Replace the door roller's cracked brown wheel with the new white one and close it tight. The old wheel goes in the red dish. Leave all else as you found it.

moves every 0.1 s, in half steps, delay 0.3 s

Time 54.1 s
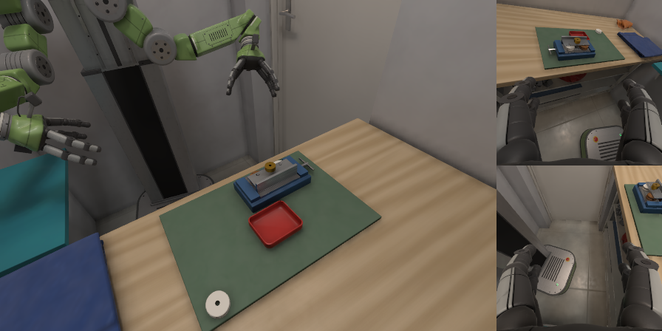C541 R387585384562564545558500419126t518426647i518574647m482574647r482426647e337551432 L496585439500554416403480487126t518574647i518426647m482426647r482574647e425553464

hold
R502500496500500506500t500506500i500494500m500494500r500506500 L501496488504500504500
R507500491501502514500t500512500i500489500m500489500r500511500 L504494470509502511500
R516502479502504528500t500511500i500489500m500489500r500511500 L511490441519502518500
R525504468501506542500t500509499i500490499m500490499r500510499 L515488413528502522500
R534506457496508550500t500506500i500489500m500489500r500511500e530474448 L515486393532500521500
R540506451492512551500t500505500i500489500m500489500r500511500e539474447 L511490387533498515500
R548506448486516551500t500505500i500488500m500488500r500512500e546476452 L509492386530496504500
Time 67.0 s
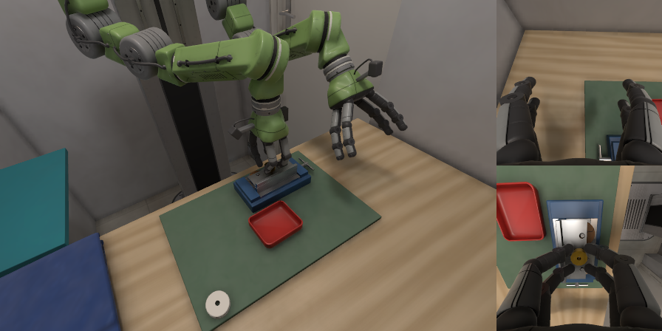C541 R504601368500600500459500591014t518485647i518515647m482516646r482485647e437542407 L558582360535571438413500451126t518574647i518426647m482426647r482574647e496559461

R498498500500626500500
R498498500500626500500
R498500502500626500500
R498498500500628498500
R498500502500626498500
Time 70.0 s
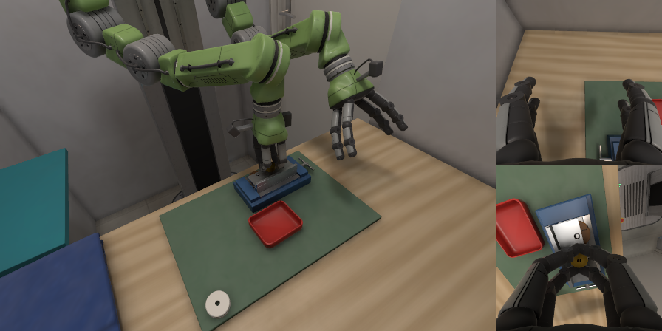C541 R504602368500600500461500592000t519498645i518505645m482504645r482495645e437545407 L558582360535571438413500451126t518574647i518426647m482426647r482574647e496558461

R498496500498374500500
R498496502500374500500
R496498502500374500500
R498496502500382500500
R498496502500424498500
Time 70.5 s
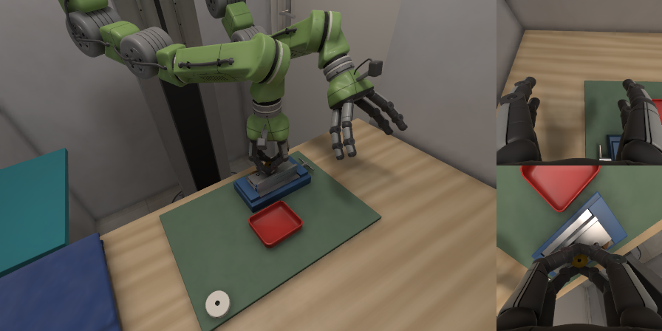C541 R504602368500600500400500507000t519498645i518504645m482504645r482495645e437542407 L558582360535571438413500451126t518574647i518426647m482426647r482574647e496558461

R498496502500468498500
Ri500491496m500493497r500508496
R498496502500500500500t499503499i500493497m500495498r500506497
hold
R496498502500498500500t499499500i500497498m500499499r500503499
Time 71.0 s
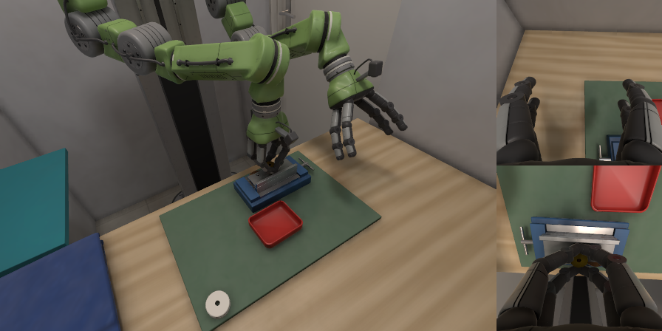C541 R504602368500600500418500443000t519498645i518504645m482504645r482495645e437539407 L558582360535571438413500451126t518574647i518426647m482426647r482574647e496558461

R496496502500504500500t499493501i500504500m500505500r500496500
R498492502500546500500t499489501i500509501m500510501r500491501
R498488502500594500500t499489502i500510501m500511502r500491501
R498488502500620500500t499491501i500510501m500510502r500491501
R496494502500624500500t500496500i500505500m500505500r500495500
R496500500500626500500t500499500i500501500m500501500r500499500
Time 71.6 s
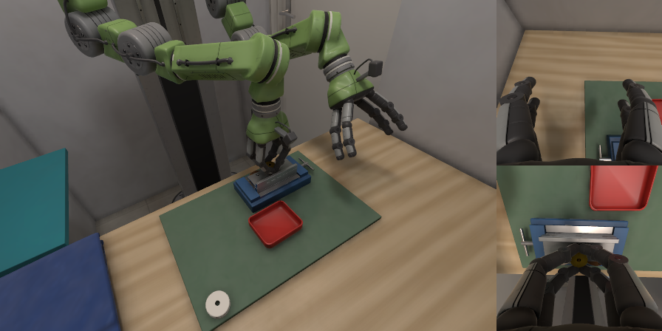C541 R504602368500600500412500452000t519492646i518508646m482508645r482492646e437539407 L558582360535571438413500451126t518574647i518426647m482426647r482574647e496558461

R498500500500626500500t500501500m500499500
R500500500500628500500
R498498502502628500500t500501500i500499500m500499500r500501500
R498500502502626500500
R498498500500626500500
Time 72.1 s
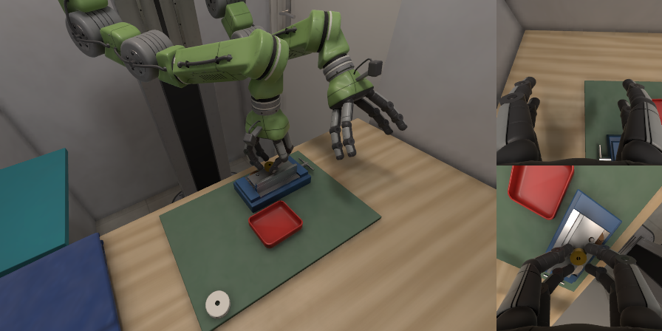C541 R504601368500600500417500555016t518484647i518516647m482516647r482484646e437544407 L558582360535571438413500451126t518574647i518426647m482426647r482574647e496558461

R498498502500626500500
R498498502500626500500
R498498502500626500500
R498498500500626500500e502508498
R498500500500628500500
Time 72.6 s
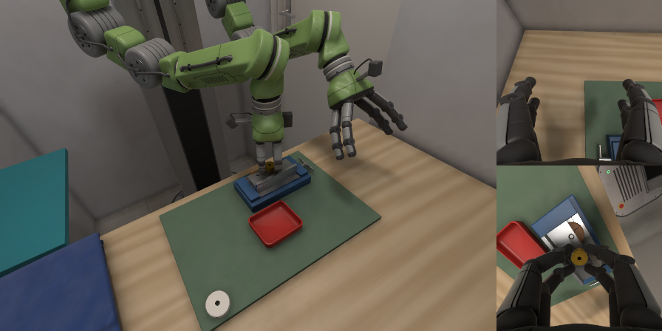C541 R504601368500600500513500599014t518485647i518515647m482516647r482485646e437548406 L558582360535571438413500451126t518574647i518426647m482426647r482574647e496558461

R498498500500626500500
R498498502500626500500
R498500502500626500500
R498500502500628498500
R498500502500626500500t500503500i500497500m500497500r500502500
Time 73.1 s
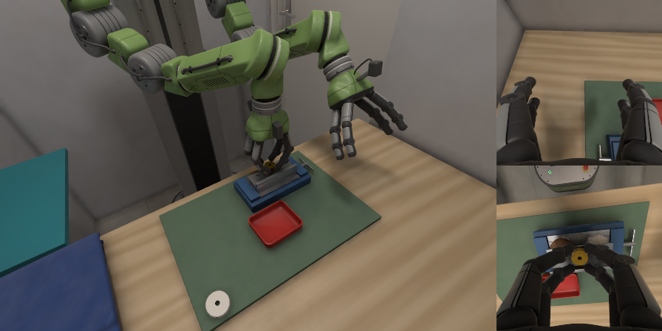C541 R504601368500600500595500532014t518485647i518515647m482516647r482485646e438551406 L558582360535571438413500451126t518574647i518426647m482426647r482574647e496558461

R498504500500626500500t500505500i500495500m500495500r500505500
R498508500500618500500t500505500i500495500m500495500
R498506500500574500500t500505500i500495500m500495500r500505500
R498502502500518500500t500505500i500495500m500495500r500505500
R496500502500452498500t500500499i500495500m500494500r500501500
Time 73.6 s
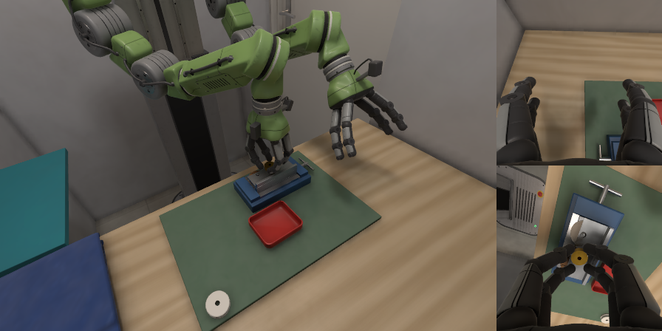C541 R504601368500600500570500429009t518488647i518513647m482513647r482487647e439555406 L558582360535571438413500451126t518574647i518426647m482426647r482574647e496558461

R496500502500404498500t500502499i500498499m500498499r500502499
R496500502500380500500t500505498i500493497m500493497r500507497
R498498502500374500500t500509497i500488494m500490495r500512495e500482500 Le500502498
R498498502500374500500t500510496i500485493m500487494r500514494
R498498502500374500500
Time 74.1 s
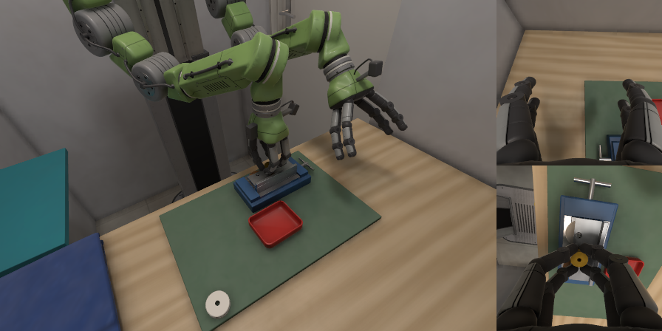C541 R504602368500600500570500429001t519491646i518509647m482508647r482491647e438555406 L558582360535571438413500451126t518574647i518426647m482426647r482574647e496558461

R498498502498374500500
R498498502498374500500
R498498502500376500500
R498498502500376500500
R496498502500376500500
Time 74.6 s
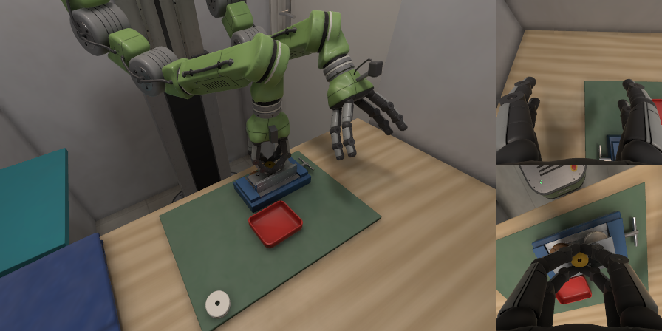C541 R504602368500600500595500531000t519495646i518508647m482506646r482494646e438552406 L558582360535571438413500451126t518574647i518426647m482426647r482574647e496558461

R496498502500374500500
R496498502500374500500
R496496502500374500500
R496498502500374500500
R496498502500376500500
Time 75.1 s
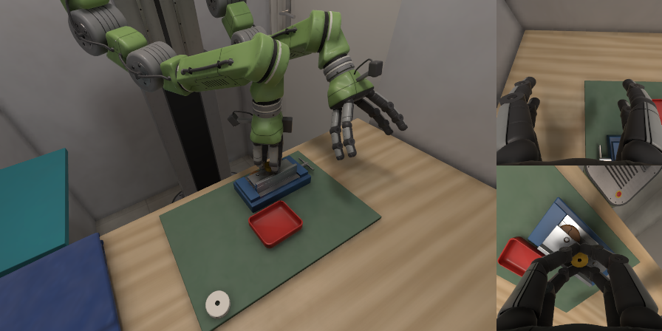C541 R504602368500600500516500599000t519495646i518508647m482506646r482493646e437549406 L558582360535571438413500451126t518574647i518426647m482426647r482574647e496558461

R496498502500374500500
R496498500498374500500
R496498500500374498500
R496496500500376498500
R496498500500376500500
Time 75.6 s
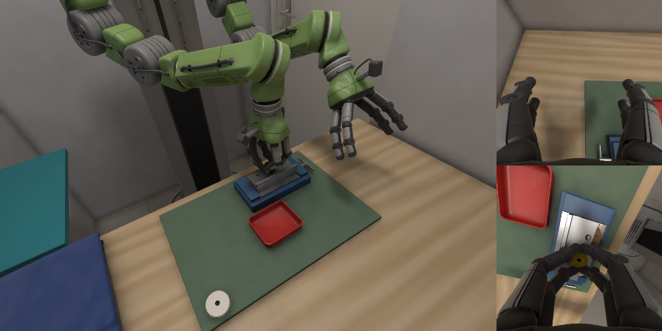C541 R504602368500600500419500558000t519495646i518508646m482505646r482493646e437546407 L558582360535571438413500451126t518574647i518426647m482426647r482574647e496558461

R498498500498382500500
R498498500500420500500t499503498i500491496m500494497r500507497
R498496500500472500500t499496500i500500498m500503499r500498499
R498492500500540500500t499491501i500506500m500509501r500493501
R498488502500594500500t499491501i500507500m500510501r500492501
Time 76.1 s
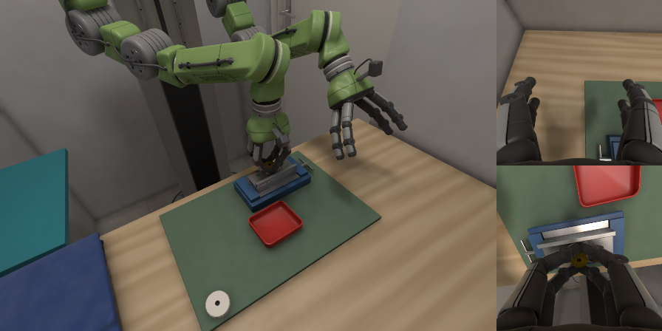C541 R504602368500600500411500455000t519495646i518508646m482505646r482493646e437542407 L558582360535571438413500451126t518574647i518426647m482426647r482574647e496558461

R498490502500620498500t499492501i500508501m500509501r500493501
R498496502500626500500t500497500i500504500m500504500r500495500
R496500502500626500500i500501500m500501500r500499500
R498500502500626500500t500501500m500499500
R498500500500626500500t500501500
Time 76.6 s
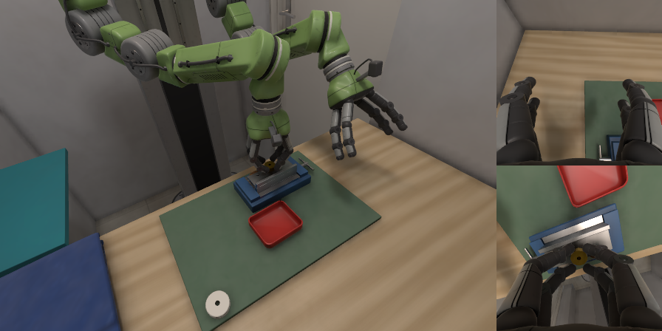C541 R504601368500600500400500492013t518485647i518514646m482515647r482486647e437543407 L558582360535571438413500451126t518574647i518426647m482426647r482574647e496558461

R500498500500628500500
R498498502500628500500
R498498502500626500500
R498498502500626500500
R498500502502626500500
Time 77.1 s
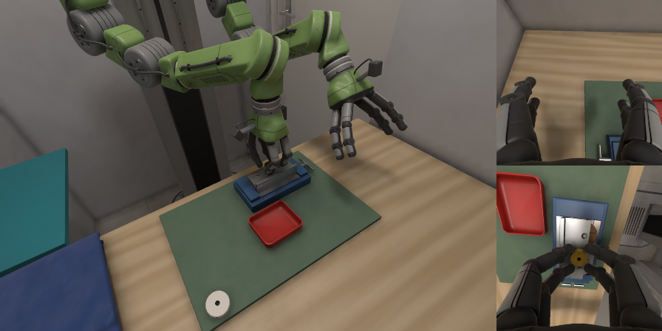C541 R504601368500600500449500586014t518485647i518515646m482515646r482485647e437548406 L558582360535571438413500451126t518574647i518426647m482426647r482574647e496558461

R498498500500626500500
R498500500500626500500
R498498500500626500500
R498498502500626498500
R498498502500626498500
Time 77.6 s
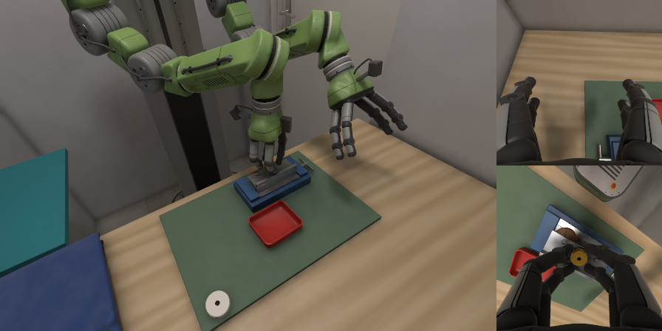C541 R504601368500600500555500584014t518485647i518515646m482515646r482485647e438551406 L558582360535571438413500451126t518574647i518426647m482426647r482574647e496558461

R498500502500626500500
R498500500502628500500
R498498500500628500500t500503500i500498500m500498500r500503500
R496504500500626500500t500505500i500496500m500495500r500505500
R498506502500616500500t500505500i500496500r500505500
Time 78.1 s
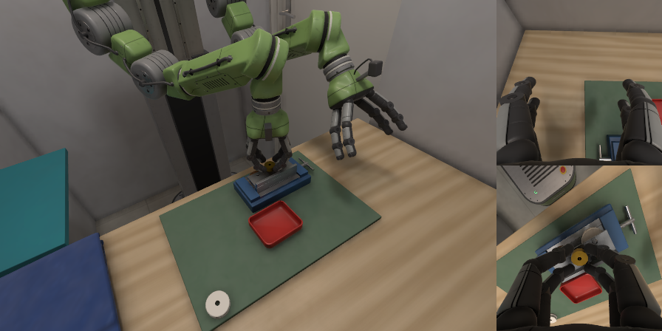C541 R504601368500600500599500488014t518485647i518515646m482515646r482485647e438555406 L558582360535571438413500451126t518574647i518426647m482426647r482574647e496558461

R498506502500574500500t500505500i500496500m500495500r500505500
Rt500499500i500496500m500495500r500505500
R498500502500502498500t500499500i500496500m500495500r500505500
Ri500495500m500500499r500505500
R496500502500498500500i500495500m500501500
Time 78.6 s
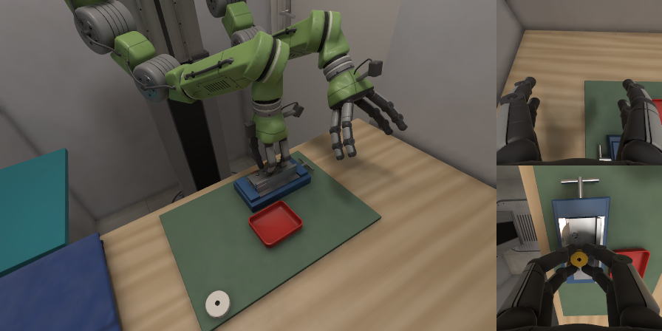C541 R504602368500600500545500411005t518490647i518511646m482510647r482490647e439557406 L558582360535571438413500451126t518574647i518426647m482426647r482574647e496558461

Rt500502499i500498499m500496499r500504498
Rt500505498i500493496m500491497r500508496
R498498502500492500500t500509496i500488494m500486494r500513493
R498498502500450500500t500506498i500490496m500490496r500510495
R498498502500406500500m500490496
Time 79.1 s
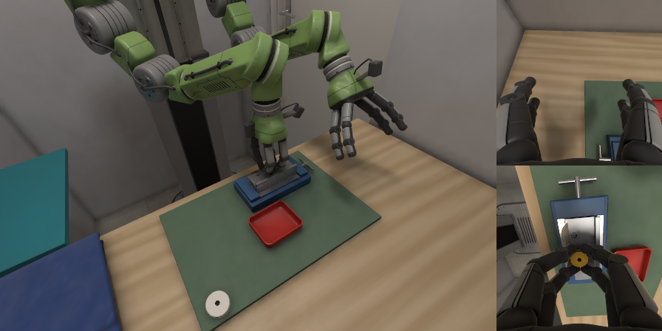C541 R504602368500600500544500410003t518489647i518509647m482509647r482493648e439557406 L558582360535571438413500451126t518574647i518426647m482426647r482574647e496558461

R498498502500380500500
R498498502500376500500t500505498i500490495m500489495r500511495
R498498502500374500500t500506497i500488494m500487494r500513494
R498498502500374500500t500507497i500487494m500486494
R498498502500374500500r500514494
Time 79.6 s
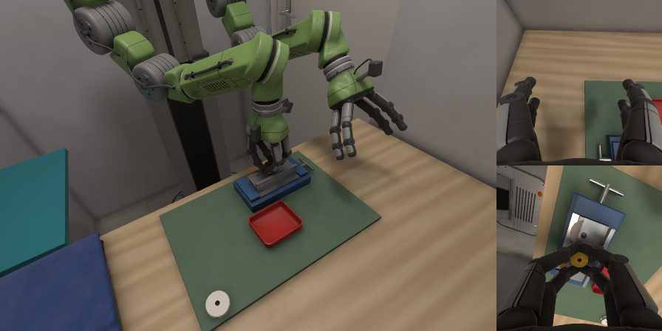C541 R504602368500600500584500446000t519492646i518508646m482507646r482494647e439556406 L558582360535571438413500451126t518574647i518426647m482426647r482574647e496558461

R496498502500376500500r500514493
R496496502500376500500
R496498502500374500500
R496498502500374500500
R496498502500374500500
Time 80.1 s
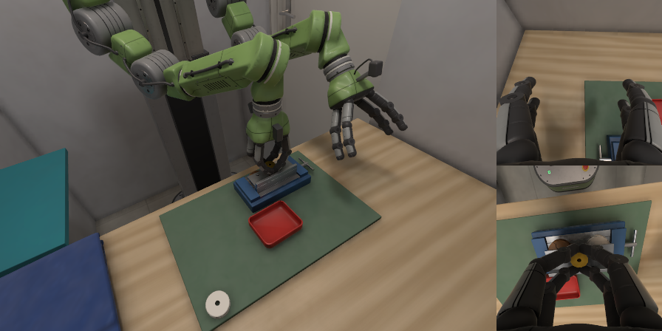C541 R504602368500600500586500551000t519494645i518507646m482506646r482494647e438554406 L558582360535571438413500451126t518574647i518426647m482426647r482574647e496558461

R496498502500376500500
R496498502500376500500
R496498500500374500500
R496498500500374500500
R496498500500374500500
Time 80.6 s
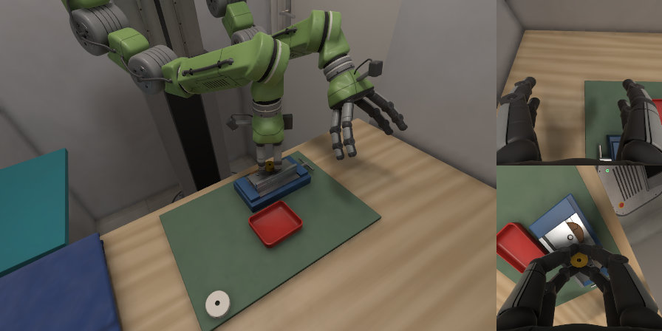C541 R504602368500600500493500600000t519493645i518507646m482506646r482494647e438551406 L558582360535571438413500451126t518574647i518426647m482426647r482574647e496558461

R498498500500376498500
R498498500500376498500
R498498500498374500500
R498498500498374500500
R498498500500382500500e498478500 Le500502498
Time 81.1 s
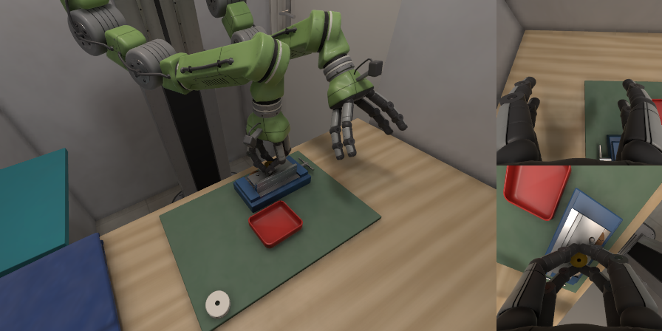C541 R504602368500600500408500539000t519493645i518507646m482506646r482494647e437548406 L558582360535571438413500451126t518574647i518426647m482426647r482574647e496558461

R498498500500422500500t499503498i500493496m500492495r500509495
R498496502500472498500t499497500i500501499m500502498r500499498
R498494502500540498500t499492501i500508501m500508500r500493500
R498490502500592500500t500492501i500508501m500509501r500492500
R498490502500620500500t500493501i500508501m500509501r500491501
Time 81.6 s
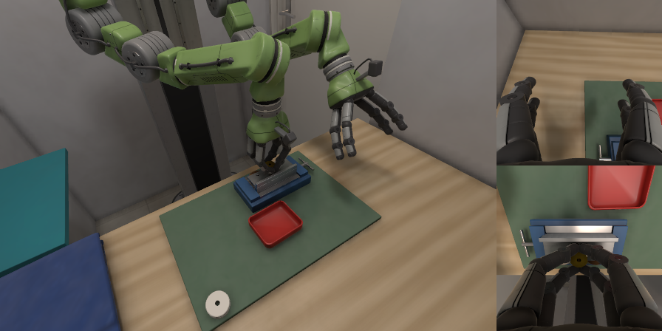C541 R504602368500600500416500445000t519493645i518507646m482506646r482493647e437544407 L558582360535571438413500451126t518574647i518426647m482426647r482574647e496559461

R498494502500626500500t500498501i500504501m500504501
R498498500500628500500i500501500m500501500r500498500
R498500500500628500500t500501500i500499500r500501500
R498500500500626500500m500499500
R498500502500626500500
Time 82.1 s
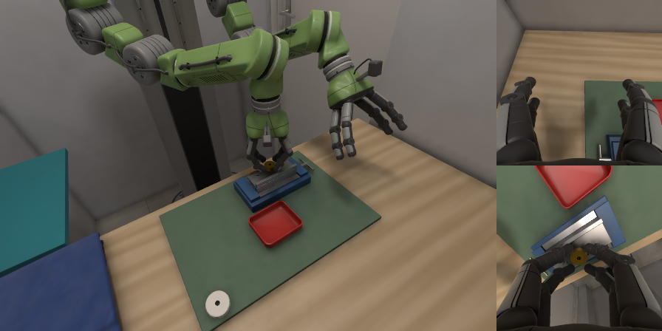C541 R504601368500600500401500514016t519484647i518516647m482516647r482484647e437546407 L558582360535571438413500451126t518574647i518426647m482426647r482574647e496559461

R498498502500626500500
R498498502500626500500
R498498500500626500500
R498500502502626500500
R498498500500628500500
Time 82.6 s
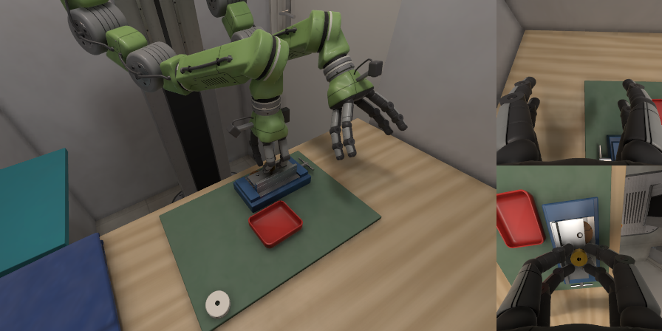C541 R504601368500600500469500595014t519485647i518515647m482515647r482485647e438550406 L558582360535571438413500451126t518574647i518426647m482426647r482574647e496559461

R498498502500626500500
R498498502500626500500
R498500502500626500500
R498498500500628498500
R498498500500628498500
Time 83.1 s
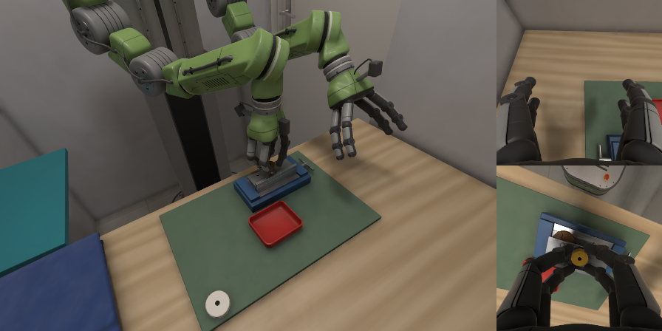C541 R504601368500600500572500570014t519485647i518515647m482515647r482485646e438553406 L558582360535571438413500451126t518574647i518426647m482426647r482574647e496559461

R498498500500626500500
R498500502500626500500t500503500i500497500m500497500r500502500
R498504502500626500500t500505500i500495500m500495500r500505500
R498506500500618500500t500505500i500495500m500495500
R498504500500574500500t500505500i500495500m500495500r500505500
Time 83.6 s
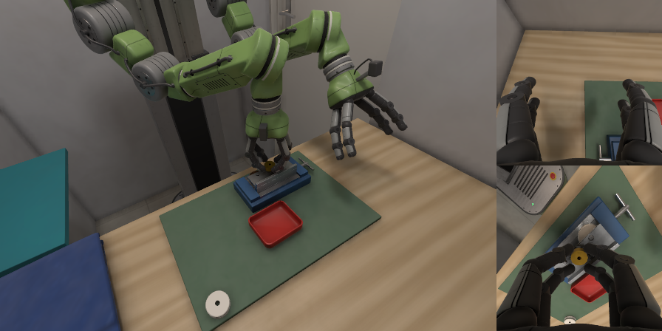C541 R504601368500600500594500466014t519485647i518515647m482515647r482485646e439556406 L558582360535571438413500451126t518574647i518426647m482426647r482574647e496559461

R496500502500518498500t500505500i500495500m500495500r500505500
R496498502500452498500t500500499i500495500m500494500r500505500
R498500502500404500500i500495500m500499500r500505500
R498500502500380500500t500504498i500494497m500495497r500504498
R498500502500376500500t500508497i500490494m500491495r500509495
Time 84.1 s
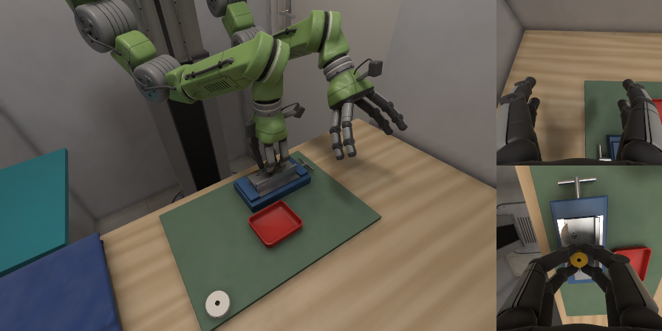C541 R504602368500600500545500411002t519491647i518509647m482510647r482490647e439557406 L558582360535571438413500451126t518574647i518426647m482426647r482574647e496559461

R496500502500374500500t500511496i500486492m500486493r500513493
R498498502500374500500
R498498502500374500500
R498496502500374500500
R498496502500374500500
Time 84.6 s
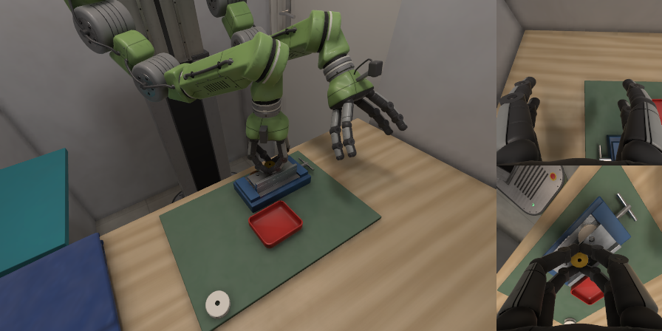C541 R504602368500600500599500487000t519494645i518508646m482507646r482493646e438556406 L558582360535571438413500451126t518574647i518426647m482426647r482574647e496559461

R498498502500374500500
R496496502498376498500
R496496502500376498500
R496498502500374500500
R498498502500374500500
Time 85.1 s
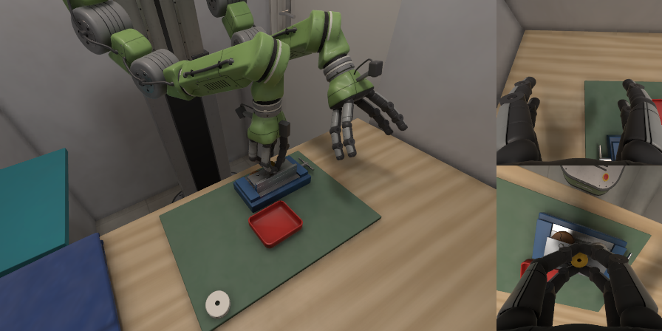C541 R504602368500600500556500583000t519495645i518508646m482505646r482493646e438553406 L558582360535571438413500451126t518574647i518426647m482426647r482574647e496559461

R496496502498374500500
R496496500498376500500
R498498500500376500500i500487494
R498498500500376500500
R496498500500374498500
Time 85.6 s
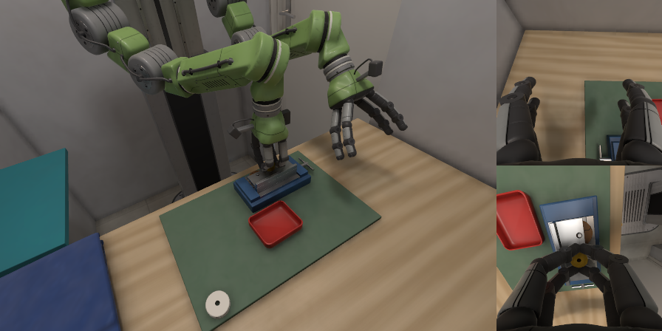C541 R504602368500600500451500587000t519495645i518507646m482505646r482493646e438551406 L558582360535571438413500451126t518574647i518426647m482426647r482574647e496559461

R496496500500374498500
R498496500500374500500
R498498502498382500500m500490495
R498496502498424500500
hold
